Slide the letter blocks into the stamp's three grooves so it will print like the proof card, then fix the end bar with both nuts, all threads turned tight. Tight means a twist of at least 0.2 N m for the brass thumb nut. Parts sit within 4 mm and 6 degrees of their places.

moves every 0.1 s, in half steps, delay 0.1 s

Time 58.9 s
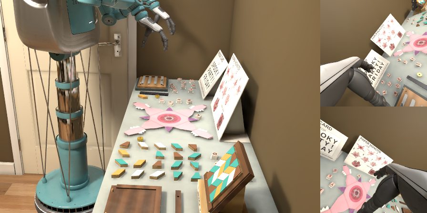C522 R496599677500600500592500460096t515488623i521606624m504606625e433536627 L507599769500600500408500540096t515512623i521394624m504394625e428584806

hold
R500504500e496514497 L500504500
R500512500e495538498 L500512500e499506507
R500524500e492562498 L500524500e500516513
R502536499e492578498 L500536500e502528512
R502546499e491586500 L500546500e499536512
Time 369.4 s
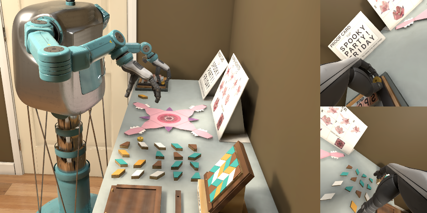C522 R487620563500600500596500472096t515488623i521606624m504606625e426574506 L509671762500600501400500508013t521467623i524436625m505441624e417614749

L501498493497522499500
hold
Lt487470486
Lt489474488i498517494m500508496
Lt494489496i499507498m500503498
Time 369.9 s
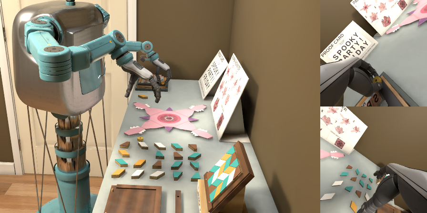C522 R487620563500600500596500472096t515488623i521606624m504606625e426574506 L509671762501600500402501521014t520467623i524436625m505441624e418613750

Lt501500500i500499500m500499500
Lt501501500
Lt500501500i500498500m501498500
Lt499502500i500498500m501497500
Lt499504500i500496500m501494500
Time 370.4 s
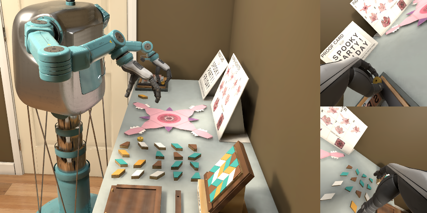C522 R487620563500600500596500472096t515488623i521606624m504606625e426574506 L509671762501600500403501522019t522470624i524433626m505439624e418613750

Lt496509500i500494500m501488501
Lt495508500i500497500m502489501
Lt495504501m501494501
Lm501499501
L500500500m500501500
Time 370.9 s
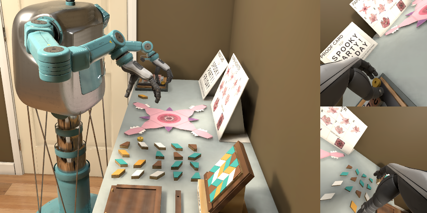C522 R487620563500600500596500472096t515488623i521606624m504606625e426574506 L509671761501600500403501523035t516478625i524429626m507428625e418613750

Lm500501500
L500498500
hold
L500490500
L500482500
L500474500
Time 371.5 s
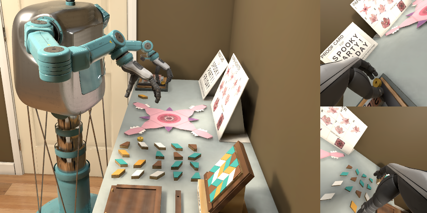C522 R487620562500600500596500472096t515488623i521606624m504606625e426574506 L509669761501600500403501523034t515478625i524429626m507428625e418612751

L500470500
L500474500
L500484500
L500494500
hold
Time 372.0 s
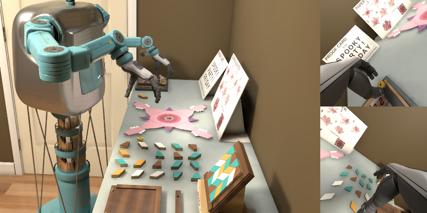C522 R487620562500600500596500472096t515488623i521606624m504606625e426574506 L509664761500600500403500523034t515478625i524429626m507428625e417610752

hold
B500498498
B499491489
B498481475
B497470460
B495460447
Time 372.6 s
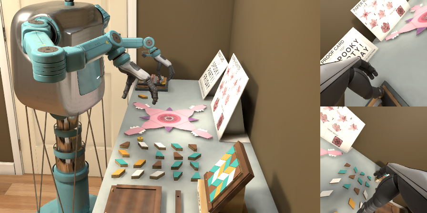C522 R481620553500600500594500467096t515488623i521606624m504606625e414574497 L514664750500600499404501528034t515478625i524429626m507428625e423610743

B494453438
B493449433
B492447430
B492447430
B493450434
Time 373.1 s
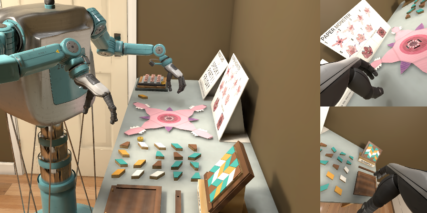C522 R445620511500600500583500445096t515488623i521606624m504606625e365574473 L526664694500600500414500551034t515478625i524429626m507428625e436610709

B494456441
B495464451
B497473463
B498483477
hold
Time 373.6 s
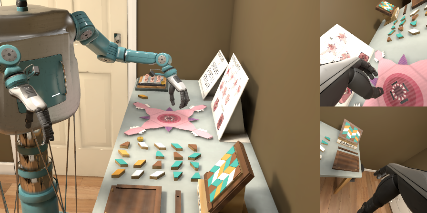C522 R411620485500600500571500430096t515488623i521606624m504606625e330574464 L525663650500600500425500566034t515478625i524429626m507428625e440610685

hold
hold
hold
hold
hold
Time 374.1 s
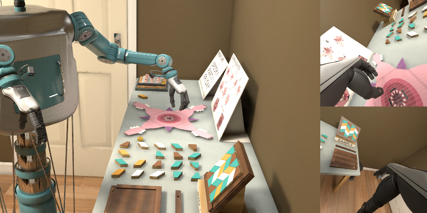C522 R410620485500600500571500430096t515488623i521606624m504606625e330574464 L525664649500600499425501566034t515478625i524429626m507428625e440610685

hold
hold
hold
L487500484500498500500
L474500469
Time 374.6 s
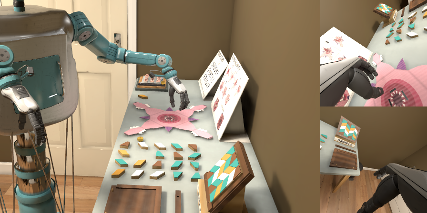C522 R410620485500600500571500430096t515488623i521606624m504606625e330574464 L524664648500600499425501566034t515478625i524429626m507428625e439611685

L456500449500496500500
L444500435500494500500
L437500425500494500500
L436500423500494500500
L436500423500494500500
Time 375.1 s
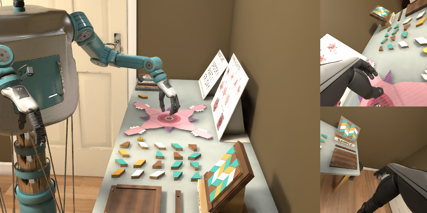C522 R410620485500600500571500429096t515488623i521606624m504606625e330574464 L510664631501600500422501562034t515478625i524429626m507428625e430615684

L435500421500494500500
L435500421498494501500
L436500423498494501500
L436502423501494502500
L436506423501494502500
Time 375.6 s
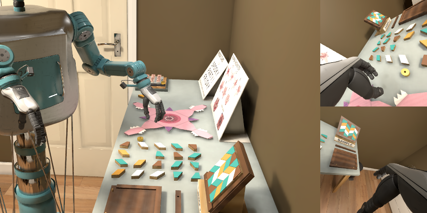C522 R410620485500600500571500429096t515488623i521606624m504606625e330574464 L493664610500600500418500557034t515478625i524429626m507428625e423625676

L443524433500494500500
L455540447500494500500
L471542468
L487534484
L495522496
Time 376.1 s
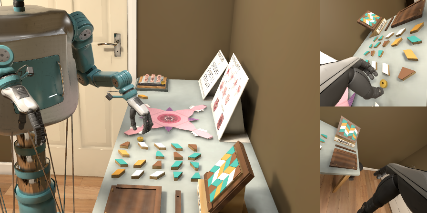C522 R410620485500600500571500430096t515488623i521606624m504606625e330574464 L483672598500600501416500554034t515478625i524429626m507428625e416632666

L499510498
hold
L500500500
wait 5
L501500502
hold
hold
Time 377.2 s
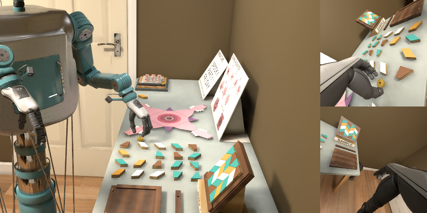C522 R410620485500600500571500430096t515488623i521606624m504606625e330574464 L483673598500600500416500554034t515478625i524429626m507428625e415632666

hold
L504514495
L508528494t500496500i500504500m500503500
L506532494t500493500i500506500m500505500
L502528499i500506500m500505500
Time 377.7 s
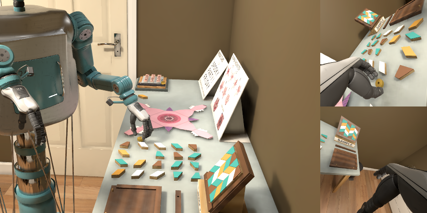C522 R410620485500600500571500430096t515488623i521606624m504606625e330574464 L484678597500600500416500554028t516475625i524432626m507431625e416633665

L500516500t500494500i500506500m500505500
Lt500500499i500506500m500505500
L500502500i500504500m500505500
Li500500499m500503500
Lt500492499i499503499m500501499
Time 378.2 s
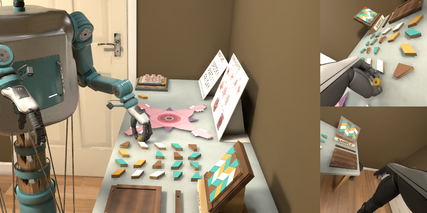C522 R410620485500600500571500430096t515488623i521606624m504606625e330574464 L484680597500600500416500554021t515473624i524438626m507437626e415633665

Lt501486497i499505498m500502498
Li499505499
Lt501490498
Lm500504499
hold
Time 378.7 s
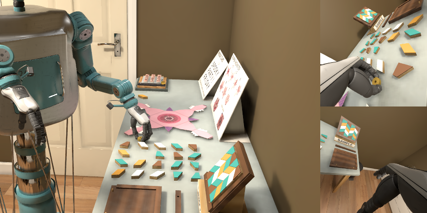C522 R410620485500600500571500430096t515488623i521606624m504606625e330574464 L484680597500600500416500554018t515470624i524438626m507436625e415633665

L500498500
L500486500
L500472500
L500458500500502500500
L503452501500508500500
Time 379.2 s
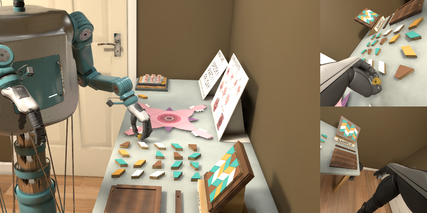C522 R410620485500600500571500430096t515488623i521606624m504606625e330574464 L484675597500600500416500555018t515470624i524438626m507436625e416633666

L511450503500518500500
L518454504500526500500
L529462507500530500500
L537470510500530500500
L540478510498530501500
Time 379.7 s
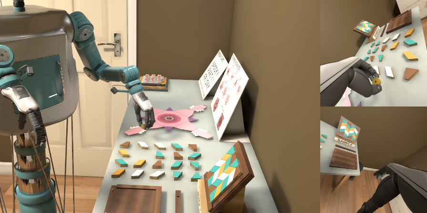C522 R410620485500600500571500430096t515488623i521606624m504606625e330574464 L489664599500600500431500572018t515470624i524438626m507436625e430625674

L540486510498526501500t501489497i499506498m499505498
L532490508500516500500t502488497i499507498m499506498
L523492506500508500500t502487496m499506497
L513496502500504500500i499507498
L505500502
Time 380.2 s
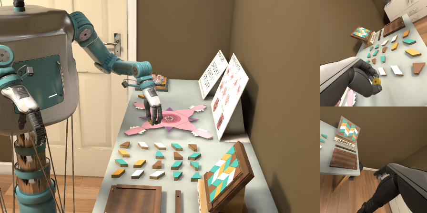C522 R410620485500600500571500429096t515488623i521606624m504606625e330574464 L497661601500600500441500581017t516470624i524438626m506437625e440620677

L503500501
hold
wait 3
B500502503
B498509511
B496518523
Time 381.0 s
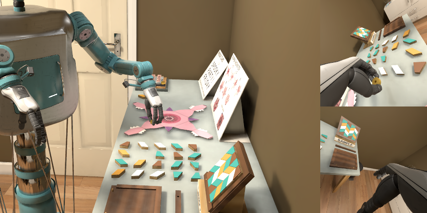C522 R411620486500600500571500430096t515488623i521606624m504606625e332574465 L497661602500600500441500581017t516470624i524438626m506437625e439620679

B494527534
B493535545
B491542555
B489548562
B487553568
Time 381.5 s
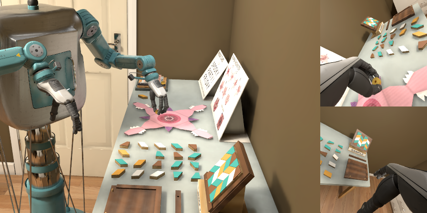C522 R438620510500600500582500443096t515488623i521606624m504606625e366574479 L503661639500600500428500570017t516470624i524438626m506437625e432620709

B486556573
B485557575
B485557576
Lt500487497i498508498m500505499 B485556574
B486554571
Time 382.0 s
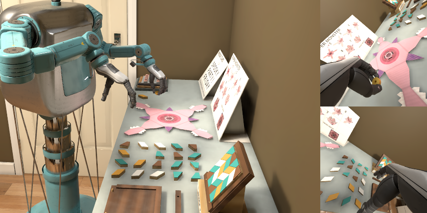C522 R472620562500600500595500468096t515488623i521606624m504606625e413574512 L499661704500600500412500547017t516470624i524438626m506437625e411620751

B488550566
B490545559
B491539550
B493531540
B495522529
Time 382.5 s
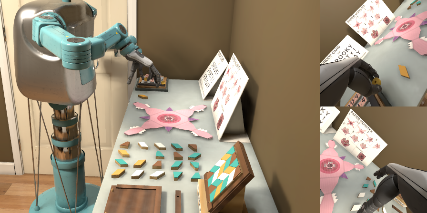C522 R488620610500600500600500490096t515488623i521606624m504606625e440574544 L482661754500600500403500526017t514470625i524438626m506436625e387620778

B497513518
hold
hold
hold
hold
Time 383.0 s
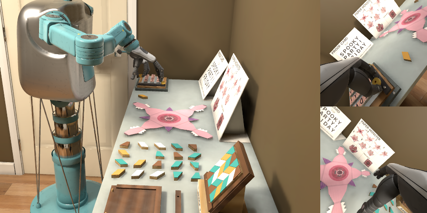C522 R489620618500600500600500495096t515488623i521606624m504606625e443574549 L477661762500600500402500521017t514470625i524438626m506436625e383620781

hold
L498508501
L498514501
L498516501
L498514501t503487496m500506497
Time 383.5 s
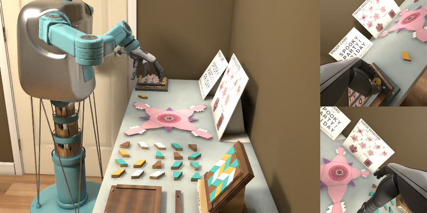C522 R489620619500600500600500495096t515488623i521606624m504606625e443574549 L477663763500600500402500521017t514470625i524438626m506436625e383620781

L498508501
L500504500
hold
L500500500
hold
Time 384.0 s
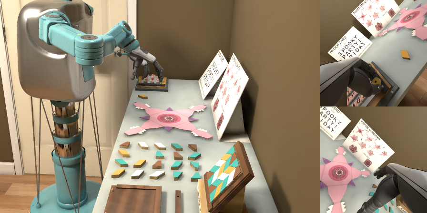C522 R489620619500600500600500495096t515488623i521606624m504606625e443574549 L476665763500600500402500521017t516470624i524438626m506437625e382620780

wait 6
Lt500487496i499508497m500505498
L501500497
hold
hold
hold
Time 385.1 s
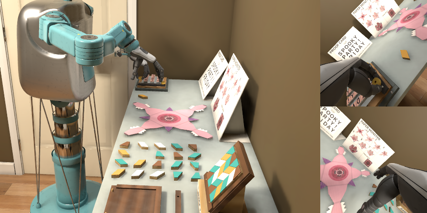C522 R489620619500600500600500495096t515488623i521606624m504606625e443574549 L477665763500600500402500521017t514470624i524439625m506437625e382620780

L496506502
L494512501
L493514499
L496514500
L498512501
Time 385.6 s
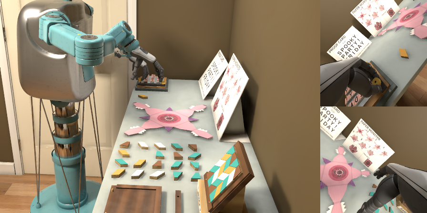C522 R489620619500600500600500495096t515488623i521606624m504606625e443574549 L475667763500600500402500521017t514470624i524439625m506437625e381621779

L500510500
L500508500t503487496
L500506500
L500506500
L500508500
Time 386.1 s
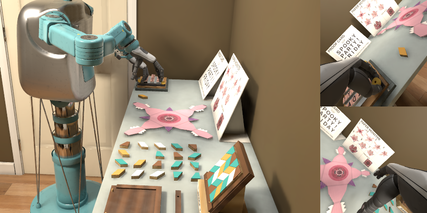C522 R489620619500600500600500495096t515488623i521606624m504606625e443574549 L475669763500600500402500521017t515470624i524439625m506437624e381621779

L500508500
L500508500
hold
hold
L498502501
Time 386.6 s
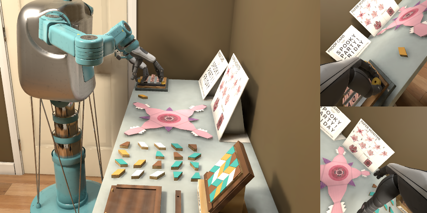C522 R489620619500600500600500495096t515488623i521606624m504606625e443574549 L476669763501600500402501521017t516471624i524439625m506438624e381621779

L498494501i499506498m500503499
L500486500
L500480500
L500480500
L500486500
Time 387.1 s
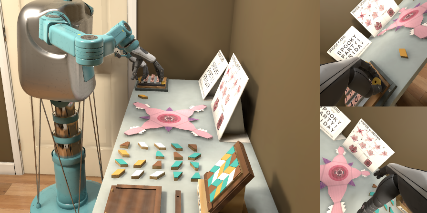C522 R489620619500600500600500495096t515488623i521606624m504606625e443574549 L475666763500600500402500521017t516470624i524439625m506437624e381620780

L500490500
L500494500
hold
hold
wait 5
L504506503
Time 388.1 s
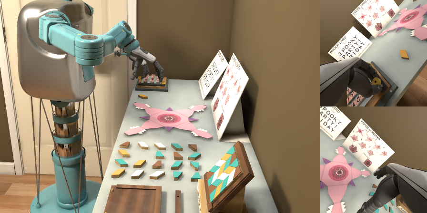C522 R489620619500600500600500495096t515488623i521606624m504606625e443574549 L475665763500600500402500521017t516470624i524438625m506437624e381620780

L505514504
L504516503
L501516502
L501512502
L500508500
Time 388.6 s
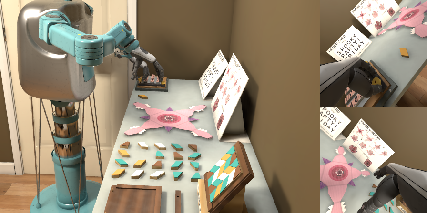C522 R489620619500600500600500495096t515488623i521606624m504606625e443574549 L476668763500600500402500521017t516470624i524438625m506437624e382621780

L500506500
L500508500
L500506500
L500506500
hold
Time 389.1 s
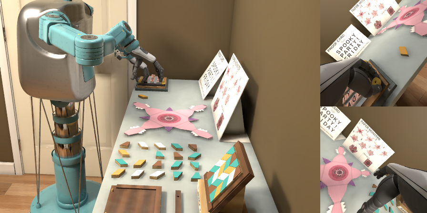C522 R489620619500600500600500495096t515488623i521606624m504606625e443574549 L476670763500600500402500521017t516470624i524438625m506437624e382621779

L500502500
L500502500
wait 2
L500502500500516500500
L500502500501536502500t501488497m500504499
L500502500501570502500e539444561
